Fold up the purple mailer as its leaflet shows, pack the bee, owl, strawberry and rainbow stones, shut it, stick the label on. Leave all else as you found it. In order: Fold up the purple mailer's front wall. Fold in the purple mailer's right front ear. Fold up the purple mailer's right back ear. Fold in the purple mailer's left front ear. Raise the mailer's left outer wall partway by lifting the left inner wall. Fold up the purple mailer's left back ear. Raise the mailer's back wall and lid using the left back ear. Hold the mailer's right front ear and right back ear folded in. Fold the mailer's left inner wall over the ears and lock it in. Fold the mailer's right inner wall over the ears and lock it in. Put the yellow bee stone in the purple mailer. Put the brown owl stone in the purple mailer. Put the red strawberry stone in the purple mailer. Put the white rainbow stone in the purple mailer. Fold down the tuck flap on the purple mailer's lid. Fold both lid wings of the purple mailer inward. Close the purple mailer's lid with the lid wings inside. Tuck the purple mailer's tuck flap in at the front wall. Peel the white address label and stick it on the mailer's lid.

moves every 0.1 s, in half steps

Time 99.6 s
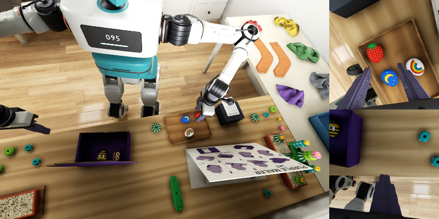C565 R389674294518598501402518496000e335608357 L568686328499600499494499400059e603609391

L562504534
L522500511502496499500
hold
hold
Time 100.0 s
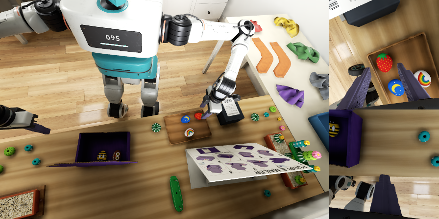C565 R389674294518598501402518496000e335608357 L573686330500600500499500400059e601611400

hold
hold
L499534498500490500500
L497566500500482500500
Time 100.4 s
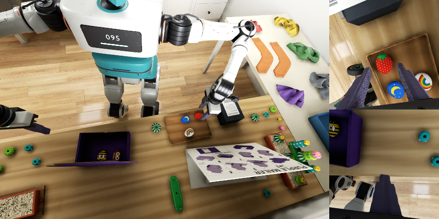C565 R389674294517598501402518496000e335608357 L573691330500600500504500400059e602610399

L500566500500486500500
L500546497
L499522490
L502506480
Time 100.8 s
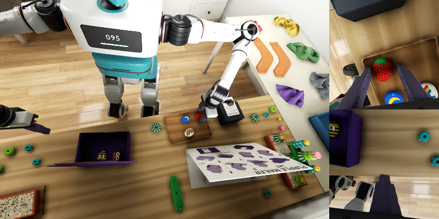C565 R389674294517598501402517496000e335608357 L573699329500600500508500400059e603609394

L501502479
L500506482
L502512490
L502516499
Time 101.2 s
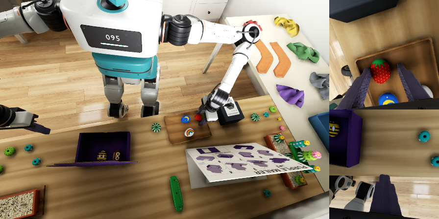C565 R389674294517598501402517496000e335608357 L573701326500600500508500400059e603608390

L500512500
hold
hold
L500500500500500500475
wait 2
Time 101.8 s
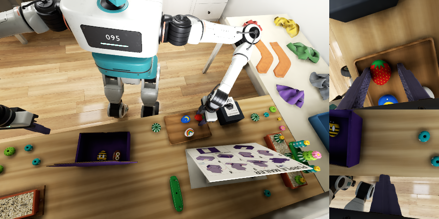C565 R389674294517598501402517496000e335608357 L573702326500600500508500400059e603608389

hold
hold
hold
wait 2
L489470496500510500500
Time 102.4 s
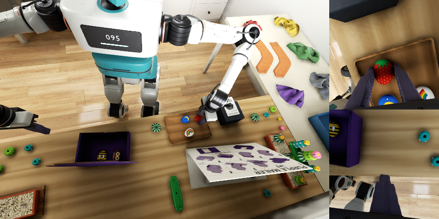C565 R389674294517598501402517496000e335608357 L573702326500600500507500400043e603608389

L468444490500522500500
L432450478500538500500
L398472468500550500500
L383484462500552500500
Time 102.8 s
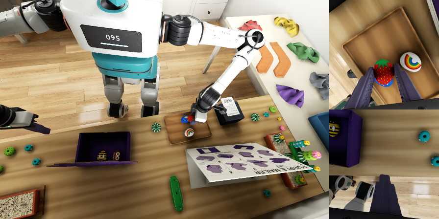C565 R389674294517598501402517496000e335608357 L556693320500600500476500403043e603606379

L378484463500550500500
L380482465500546500500e460474364
L380482465500542503500e445470369
L380482465500540503500e433474376
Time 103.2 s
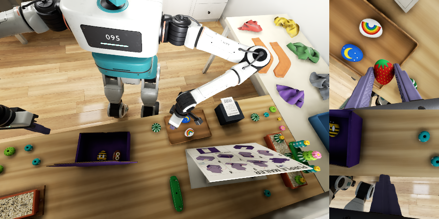C565 R389674294517598501402517496000e335608356 L530689312500600500445500416043e595600349

R500500500 L380480465498540501500
L380480465498540501500
L380480465501542502500
L380478465501544502500
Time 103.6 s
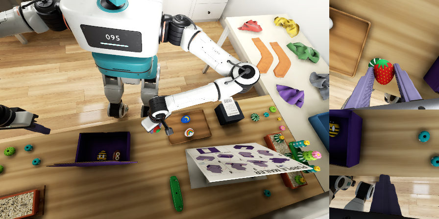C565 R389674294517598501402517496000e335608356 L504685304501600501422501437043e576597325

L380476465498546501500e396484431
L380478465498546501500e392486442
L380480462498546501500e393494453
L380484465500542503500e388498463
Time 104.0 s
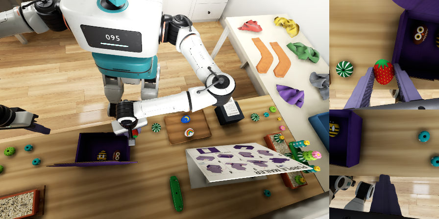C565 R389674294517598501402517496000e335608356 L478680296501600500405501468043e552595311

L380488465498536501500e389502473
L379494468498530501500
L382502471498526501500
L396518472498520501500
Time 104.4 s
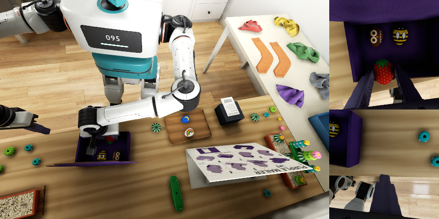C565 R389674294517598501402517496000e335608356 L452680289501600501401501490043e526597306

L414536478498514501500
L449554485498508501500
L478564492497504503500
L495568494
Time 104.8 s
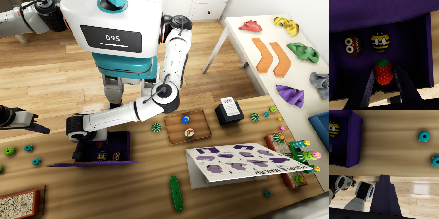C565 R389674294517598501402517496000e335608356 L442692287500600500400500495043e512605307

L500564497
L502554499
L502540499500500500513
L503522500
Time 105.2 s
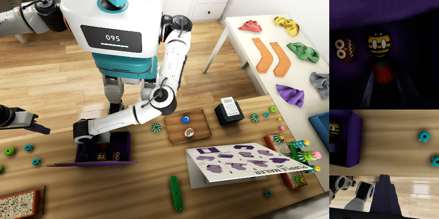C565 R389674294517598501402517496000e335608356 L442702286500600500400500495043e511612308

hold
hold
hold
hold
L500470500
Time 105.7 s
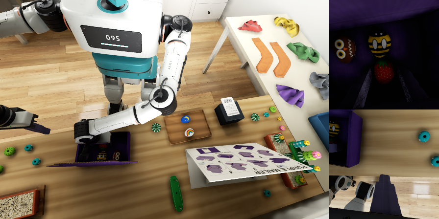C565 R389674294517598501402518496000e335608357 L442702286500600500400500495056e511612308

L500440500
L503426500499502498500
L511428501
L535434505502504499500
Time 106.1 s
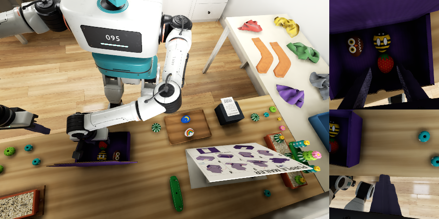C565 R389674294518598501402518496000e335608357 L444686287500600499400500497056e514604307

L566446510502504499504
L595468514502504499500
L613490517500504497505e606476503
L620502519500506497500e611480512
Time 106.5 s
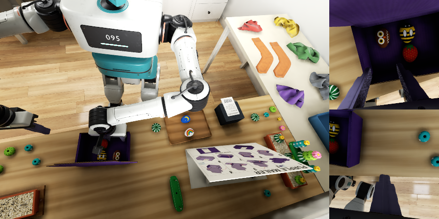C565 R389674294518598501402518496000e335608357 L465680290501600499400501500061e533597307

L620504519500506497500
L623506520500506497500
L623506520502508496500
L622506518501514494500
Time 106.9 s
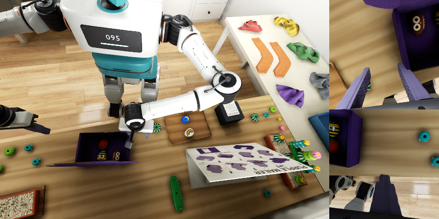C565 R389674294518598501402518496000e335608357 L492681295502600499400502506061e558595313

L620506519499520493500
L620506519499528490500e586494556
L620508519498534488500e581494563
L620508519498536488500e580500571
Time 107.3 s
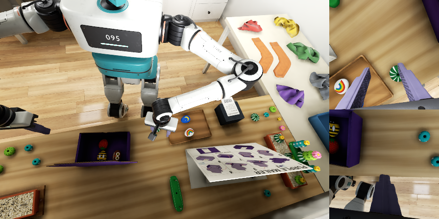C565 R389674294518598501402518496000e335608357 L518683299508600496404509528061e578595326

L620508519498536488500
L621508517499530490500
L622508515499522493500
L622506515501514494500
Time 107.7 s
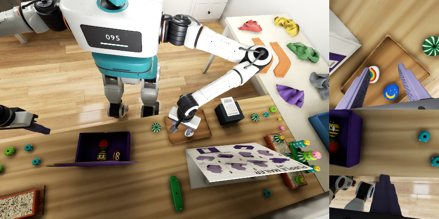C565 R389674294518598501402518496000e335608357 L544684303512599493413514547061e594598347

L614506515501510494500
L569504508
L523502502
hold
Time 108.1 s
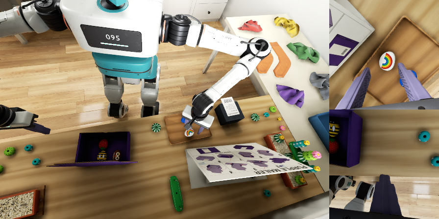C565 R389674294518598501402518496000e335608357 L556685305513599493414515549061e600601361

hold
L500530497
L499560496
L500562497
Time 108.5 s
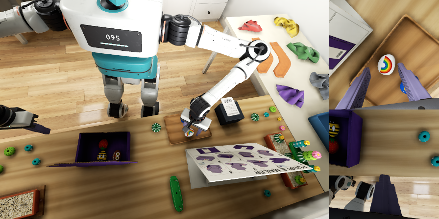C565 R389674294517598501402517496000e335608357 L556693304514599493414516549061e599602358

L500546500
L500536500e494502489
L500532500e497502490
L500520500e499502496
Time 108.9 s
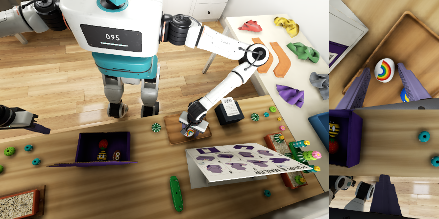C565 R389674294517598501402517496000e335607357 L556701304514599493414516549061e598603355

Le500502497
L500502500500500500476
hold
hold
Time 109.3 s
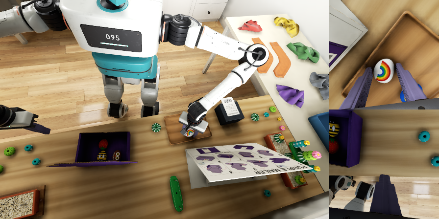C565 R389674294517598501402518496000e335607356 L556701304514599493414515549046e598603355

hold
hold
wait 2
L501500502500500500490
hold
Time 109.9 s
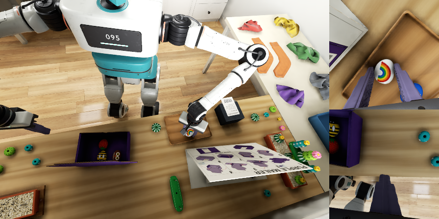C565 R389674294517598501402518496000e335607357 L556701304514599492414516549044e598603355

L500500500
hold
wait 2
L487470497500498500500
L468442493500496500500
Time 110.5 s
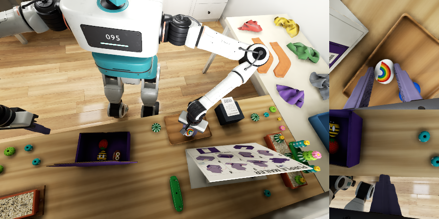C565 R389674294517598501402517496000e335607357 L555697304514599492414516548044e598603355

L430444488500494500500e475476448
L394462482500494500500e448476406
Re500496500 L378472479500492500500e432476393
L376474479501490502500e419480396
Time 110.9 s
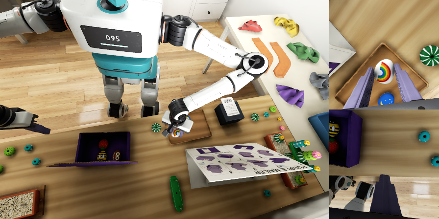C565 R389674294517598501402517496000e335608356 L532688300515599493411516543044e588598338

L377474480501486502500e411482405
L377474480498482501500e404486416
L376474479498476501500e396488425
L376478479500472503500e388492434
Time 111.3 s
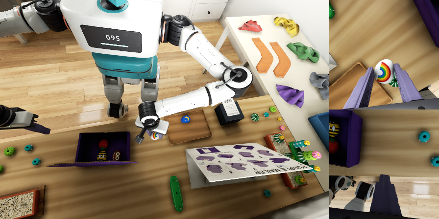C565 R389674294517598501402517496000e335607356 L505683295516599496406516529044e567594319

L376484479500468503500
L376486479498466501500
L374486480498468501500
L377488480498472501500
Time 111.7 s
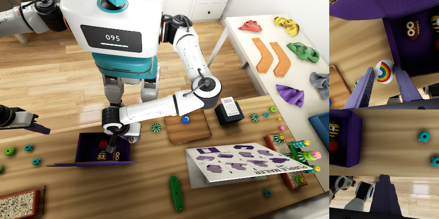C565 R389674294517598501402517496000e335607356 L478680290516599500401516505044e541595308

L387502483498480501500
L402520485498486501500
L437542490498492501500
L474562493
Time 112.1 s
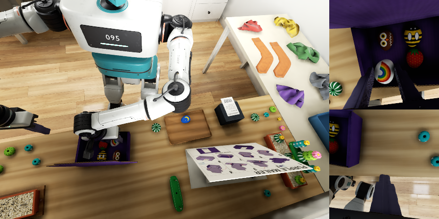C565 R389674294517598501402517496000e335607356 L460686288516599501401516495044e520600306

L495570497
L502564499
L502554499
L502540499500500500513
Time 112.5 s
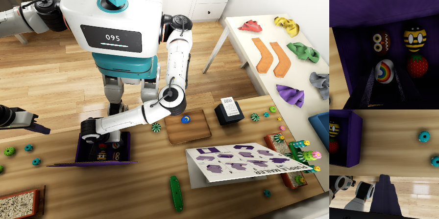C565 R389674294517598501402517496000e335607356 L460699287516599501401516495044e518608306

L503522500500500500500
L500506500
hold
hold
hold
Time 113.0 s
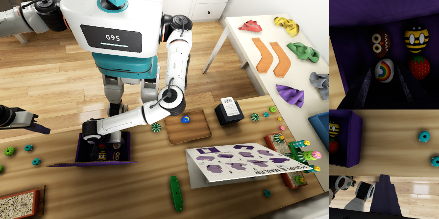C565 R389674294517598501402518496000e335607356 L460701287516599501401516495057e518609307

R535472476499498506500 L500470500
R570442452499498508500 L500440500
R585426445501500510500 L502430499
R584424448499500508500 L503432500500500500488
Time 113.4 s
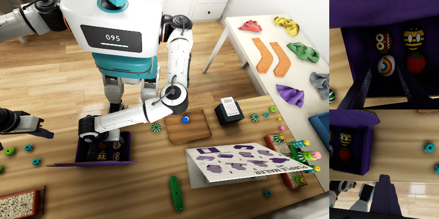C565 R401664287513599501401513495000e344604343 L460691287515599501401515495057e519604306

R581422451e567458424 L501432502500500503500e517454502
R580422449500500503500 L504436502499500506460
R581424448500500503500 L511458504501500510460
R583426446498498504500 L518482506501500517460
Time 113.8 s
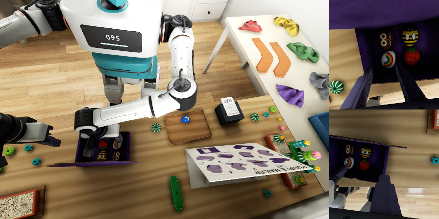C565 R418647276509600501401509495000e361595327 L461678288511599500401511495040e525596306

R585430445498498507500 L529494510500498528460
R585432442499498508500 L538496515499498537500
R583438444498500510500 L548496520499498543500
R576446444498500510500 L552496522499498543500
